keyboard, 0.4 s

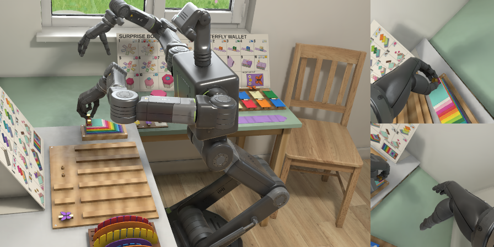R -309 806 1929, 0 100 0, -94 0 -33, 96, tips 15 -12 123, 21 106 124, 4 106 125, -13 107 122, -28 104 102. L -298 985 1703, 1 100 0, 99 -1 14, 8, tips 16 -35 124, 24 -58 126, 6 -57 125, -10 -43 56, -22 -42 51. Base. Camera 1060, 5 50 86, 99 -10 0

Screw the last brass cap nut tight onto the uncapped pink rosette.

R> a1 s1 L> f1 s1 e43 x8
